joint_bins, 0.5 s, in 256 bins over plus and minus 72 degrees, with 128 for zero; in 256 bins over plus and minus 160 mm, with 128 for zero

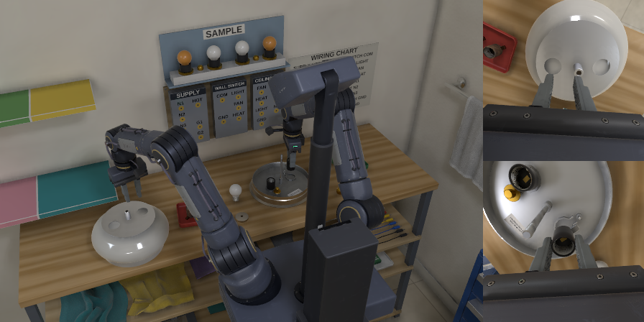R joints -23 41 -28 84 -3 58 105, 533 -195 963, 0 0 -100, 98 -21 0, 33. L joints -4 14 -31 88 -11 70 -8, 420 420 1066, 0 0 -100, -25 97 -1, 30. Torso joints 533. Base. Camera -819 460 2042, 77 -26 -58, -34 -94 -3

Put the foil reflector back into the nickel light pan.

128 128 128 128 128 128 128 63 134 130 126 122 131 131 122 75 128 128 128 128
